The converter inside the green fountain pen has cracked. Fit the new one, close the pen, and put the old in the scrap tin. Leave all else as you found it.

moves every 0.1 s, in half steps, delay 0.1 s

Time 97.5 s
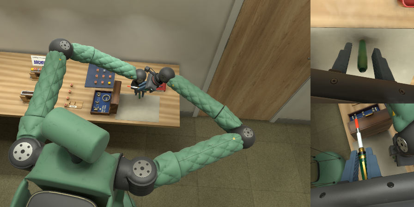C557 R497799467433573512518500598015e625771375 L497863499500600500596500473028e394736476

hold
hold
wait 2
L497486498
L497474498
L495456496499492494500
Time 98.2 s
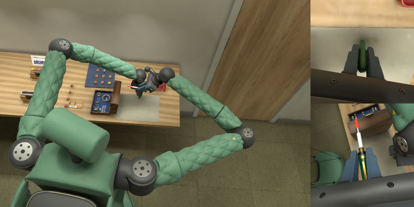C557 R497799467433573512518500598015e625771375 L497862499500600500596500473015e394735476

L492444491497480488500e468482499
L482438481492460474500e433484500
L472438474483438462500e391494498
L466438469472424454500e366510495
L462436467464420451500
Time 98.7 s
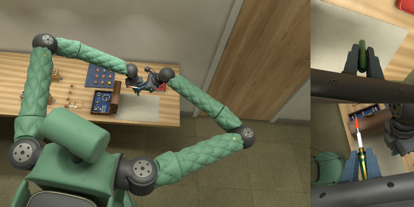C557 R497799467433573512518500598015e625771375 L493847495523597496597477511015e377727475

L464432465454420451500
L465432464448426453500
L462432464438430456500
L461430466431436456500
L460428467425444456500
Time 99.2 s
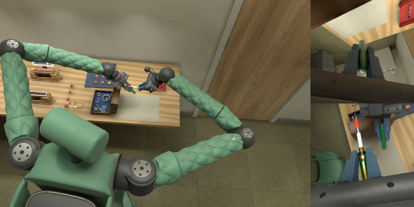C557 R497799467433573512518500598015e626771374 L483829486568572487548470583015e337733468

L458428466420450457500
L458432469420460460500
L460432470419466461500
L462436471422476464500
L462438471421484465500
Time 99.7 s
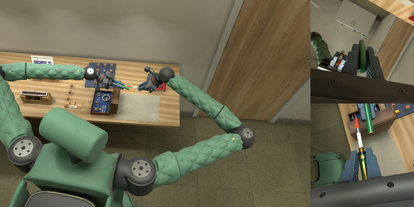C557 R497799467433573512518500598015e626771374 L472810477594530482508532594015e304763454

L467446478431490468500
L477458480446494475500
L496474485466498485500
L517486490
L533494492497500498500
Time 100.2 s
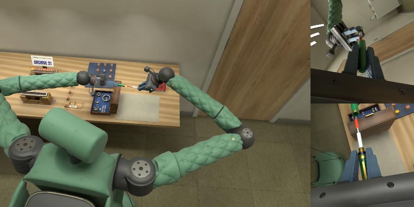C557 R497799467433573512518500598015e626771374 L467799472598501481512571569015e293784443

L542498491
L544498488
L541498488
L540498490
L537496490
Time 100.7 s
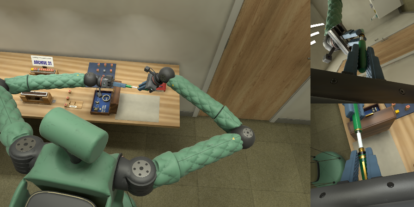C557 R497799467433573512518500598015e625771375 L478799470598500481513571569015e301787449

L529496492
L516498495
L507498498
L500496497
hold
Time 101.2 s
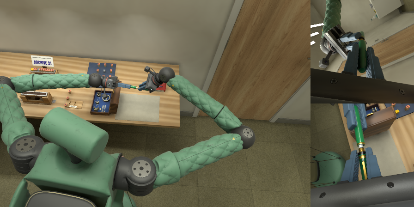C557 R497799467433573512518500598015e625771374 L484799469598500481513571569015e307788453

hold
hold
L501496498
L504496498
L506496495
L508494496
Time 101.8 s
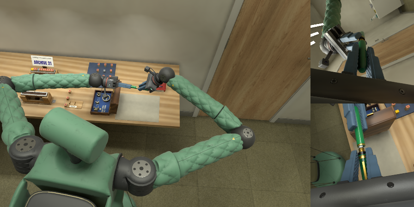C557 R497799467433573512518500598015e626771374 L485799469598500481513571569015e308788453

L505494496
L502496497
hold
L500498497
hold
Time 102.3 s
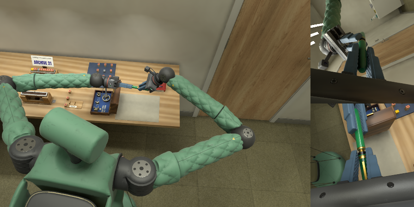C557 R497799467433573512518500598015e626771374 L487799469598500481513571569015e309787454

hold
L500496497
L502496497
L502498497
L501498498508502499500
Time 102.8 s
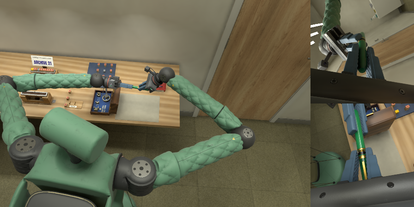C557 R497799467433573512518500598015e626771374 L487799469598500482512571569015e310788454

L500498497546500492500
L500496497586500482500e510554490
L500496497604500481500
L500496497610500480500e509566484
L500496497608500479500
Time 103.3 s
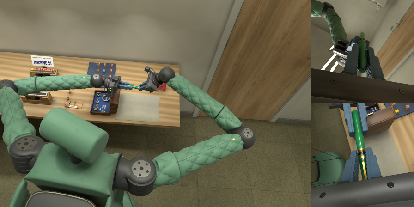C557 R497798467433573512518500598015e626771374 L487799469598501482518513598015e310795452

L500498497606500479500
L500496497608500479500
L500496497608500479500
L500496497610500480500
L500496497608500479500
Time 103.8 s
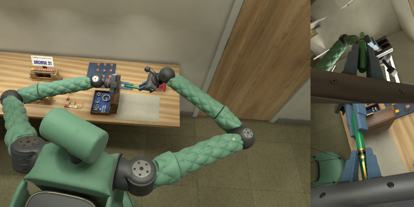C557 R497798467433573512518500598015e626771374 L487799469598500483511421561015e312811447

L501498496608502479500
L501498496608502479500
L500498497606500479500
L500498497608500479500
L500498497608500479500
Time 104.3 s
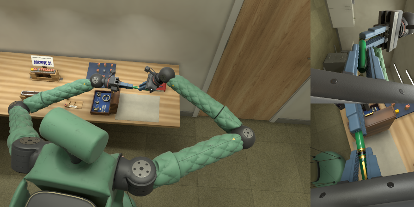C557 R497799467433573512518500598015e626771374 L488799469598500483493407464015e317829440

L501498496607500481500
L501498496610500480500
L500498497608502479500
L500498497607502481500
L500498497608500479500
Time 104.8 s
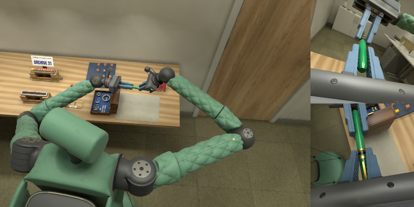C557 R497799467433573512518500598015e626771374 L488799469598499482482485403015e326845432

L500498497608500479500
L500498497607500481500
L500498497607500481500
L500498497610500480500
L500498497607500481500
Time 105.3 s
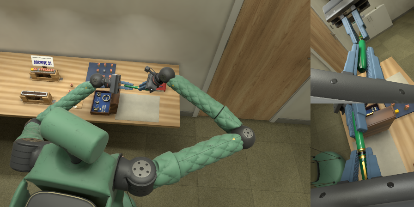C557 R497799467433573512518500598015e626771374 L488799469598500482489578438015e335856426

L501498498602500481500
L501498498564502488500
L500498497524502495500
hold
L500498497
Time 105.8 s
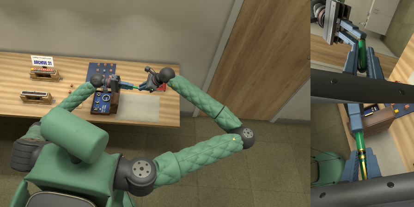C557 R497799467433573513518500598015e626771374 L488799469598500481499600492015e340861423

L500498497500500500512
hold
hold
hold
L497498498493500502500
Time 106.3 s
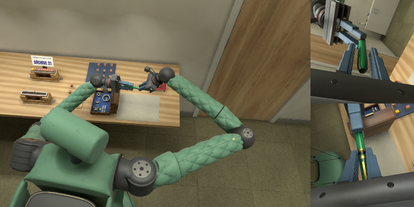C557 R497799467433573512518500598015e625771375 L488799469598500481499600492027e340861423

L497498498456500509500
L496496499415500513500
L497496500397500517500
L498496499396502519500
L497496498396500519500
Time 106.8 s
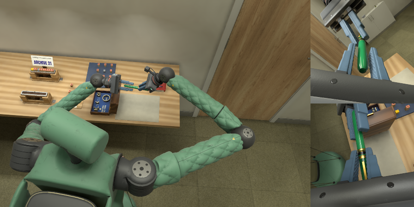C557 R497799467433573512518500598015e625771375 L488799469598500481488574434027e337858425

L497498498393500519500
L496496499396500519500
L497496498393500519500e474460525
L497498498392500521500
L497498498393500519500
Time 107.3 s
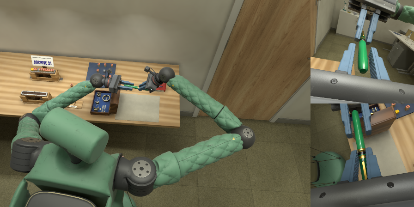C557 R497799467433573512518500598015e625771375 L488799469598499481482480404027e328848431

L498496499394500518500
L498496499396500519500
L497498498393502519500
L497498498396502519500
L497498498393500519500
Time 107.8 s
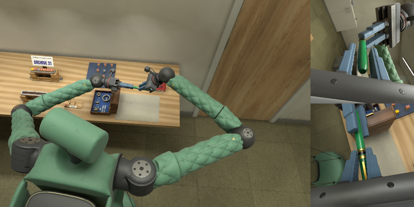C557 R497799467433573512518500598015e625771375 L488799469598499482493405469027e320834437

L497496498394500521500
L497496498396500519500
L497496498394500521500
L497498498396502519500
L498498499396502519500
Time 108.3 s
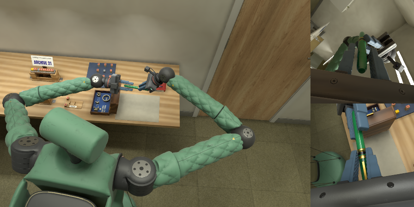C557 R497799467433573512518500598015e626771374 L488799469598500482511424564027e313816445

L498498499393500519500
L497496498401500518500
L497496498439500512500
hold
hold
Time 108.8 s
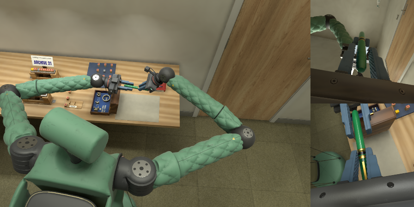C557 R497799467433573512518500598015e626771374 L488799469598500482518494598027e311802450

L497498498503500500473
hold
L497496498500500500500
hold
L498496499508500499500
